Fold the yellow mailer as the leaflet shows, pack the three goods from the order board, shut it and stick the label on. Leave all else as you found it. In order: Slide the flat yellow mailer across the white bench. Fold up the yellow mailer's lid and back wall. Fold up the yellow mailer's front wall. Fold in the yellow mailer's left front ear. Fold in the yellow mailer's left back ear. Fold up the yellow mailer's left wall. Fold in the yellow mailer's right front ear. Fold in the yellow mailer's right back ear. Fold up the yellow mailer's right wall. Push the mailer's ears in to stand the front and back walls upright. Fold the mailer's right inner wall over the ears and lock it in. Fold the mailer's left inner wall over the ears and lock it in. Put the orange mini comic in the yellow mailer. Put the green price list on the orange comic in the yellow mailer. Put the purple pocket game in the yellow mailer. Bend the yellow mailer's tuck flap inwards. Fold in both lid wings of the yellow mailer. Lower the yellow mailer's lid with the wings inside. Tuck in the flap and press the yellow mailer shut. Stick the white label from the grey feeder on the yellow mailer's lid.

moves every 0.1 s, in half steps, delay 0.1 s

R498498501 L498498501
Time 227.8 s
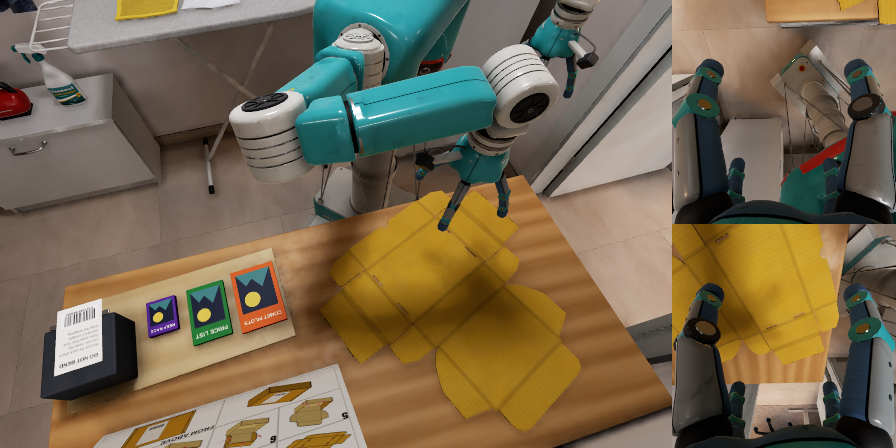C561 R552625330499600500552501586126t500427623i572500623m500572623r428500623e480584325 L600625403500600501449500414126t500573623i573500623m500427623r427500623e636589463

B497500496
B487500487
B475501472
B464501459
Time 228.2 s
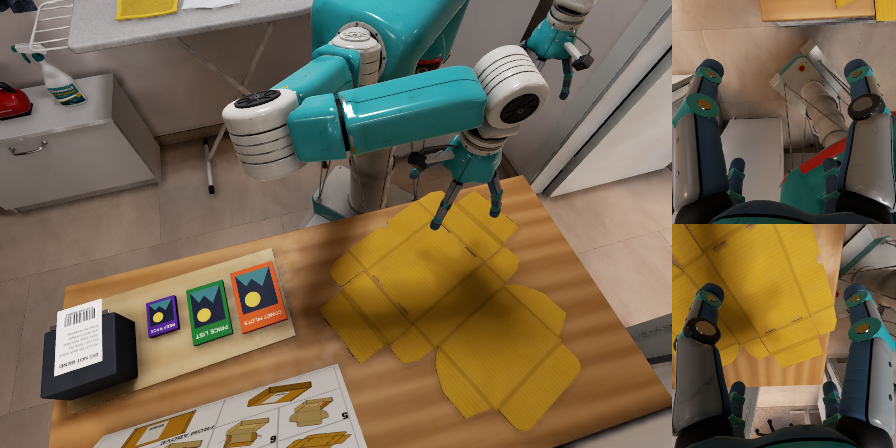C561 R547625331499600500554501584126t500427623i572500623m500572623r428500623e476585327 L597626403499600501448500415126t500573623i573500623m500427623r427500623e634589463

L492494503 B454500447
R496496501 B445500435
B440500424
L496498501 B436499415
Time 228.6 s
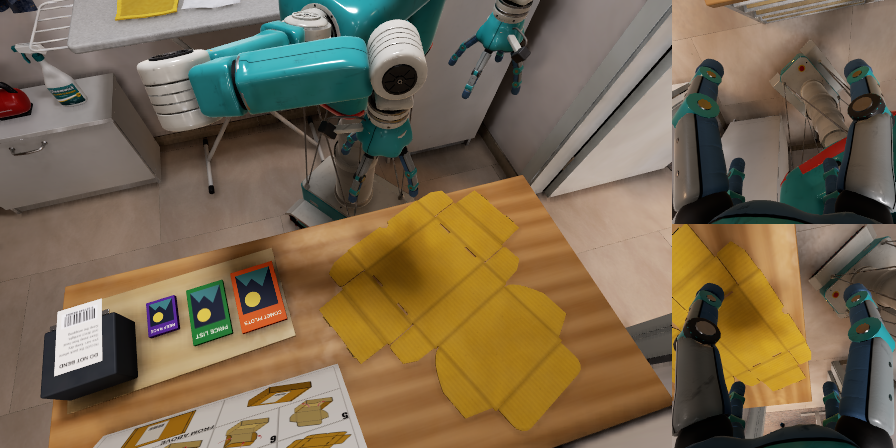C561 R513625344499600500564501577126t500427623i572500623m500572623r428500623e446585346 L572625408500600501437500423126t500573623i573500623m500427623r427500623e619589463

L498498501 B435499409
R498498501 B437499406
B441499405
B447498412
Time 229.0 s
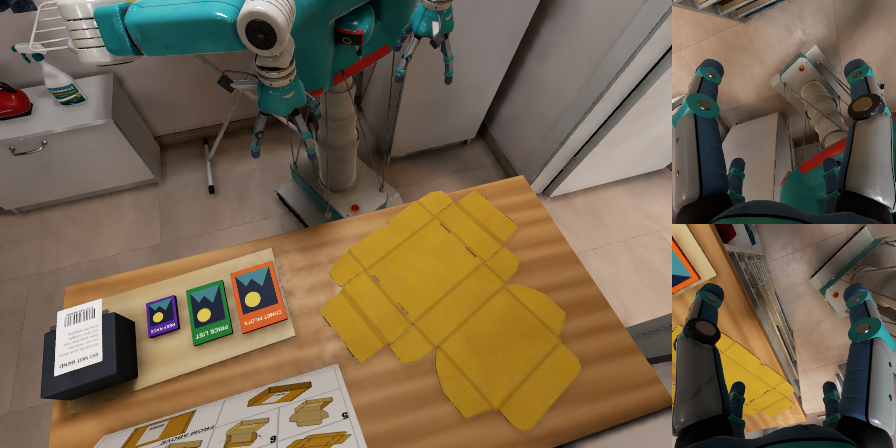C561 R471625366499600500577500564126t500427623i572500623m500572623r428500623e407585380 L541625419500600501424500435126t500573623i573500623m500427623r427500623e597589464

B455496422
B465496433
R503500497 B477495446
R504498499 B491494462
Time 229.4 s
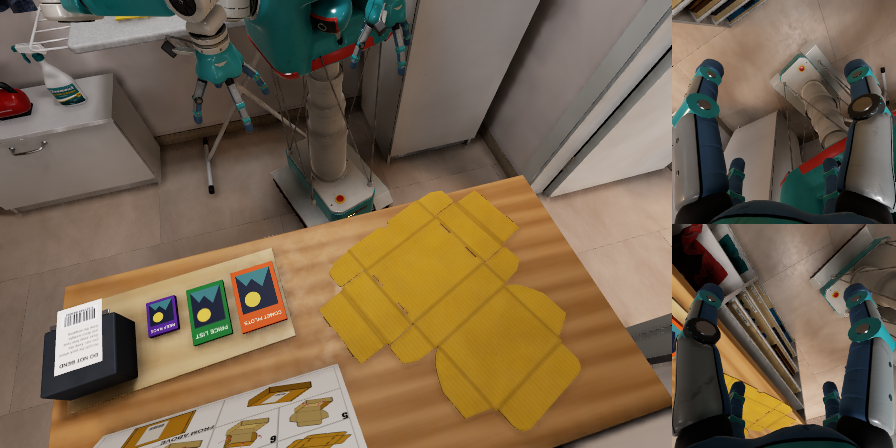C561 R445625384500600500585501553126t500427623i572500623m500572623r428500623e381585409 L521625427500600501416500446126t500573623i573500623m500427623r427500623e582589464

R505500496 L503500497 B503494477
B515494489
R506498498 L506498500 B528494496
B539494504
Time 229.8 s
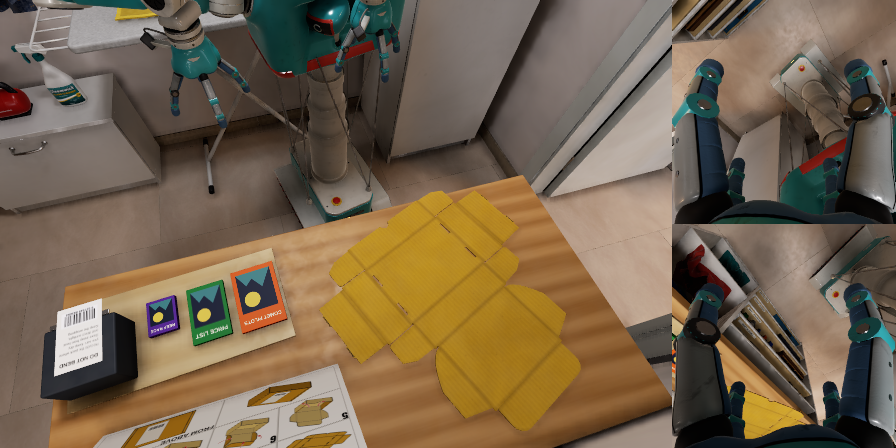C561 R435625385499600500590501544126t500427623i572500623m500572623r428500623e372585419 L515625420500600501411500455126t500573623i573500623m500427623r427500623e578589453

R504500492 B547495504
B555496500
B560496498
B564496495
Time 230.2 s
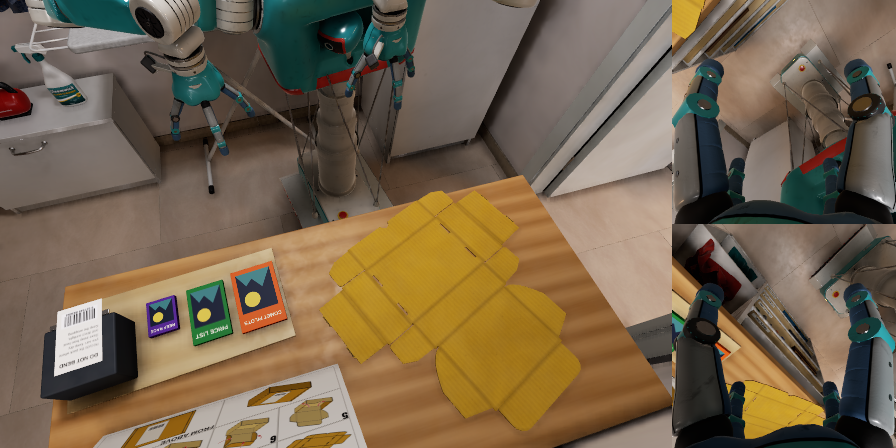C561 R441625367499600500591501541126t500427623i572500623m500572623r428500623e378584405 L522625399500600501409500458126t500573623i573500623m500427623r427500623e585589431

L498498501 B566496494
B564496494
B562496495
B555496498
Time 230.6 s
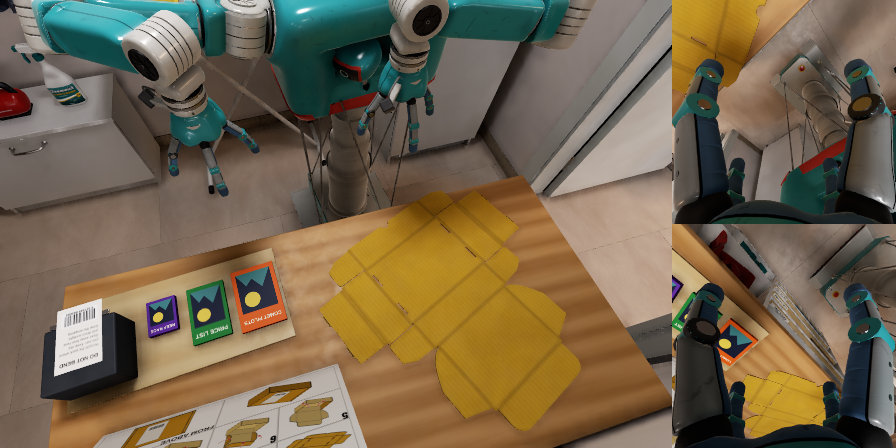C561 R445625345499600500594501534126t500427623i572500623m500572623r428500623e385584388 L528625371500600501407500464126t500573623i573500623m500427623r427500623e593589400

B548495501
B540495504
B529495510
B517495515
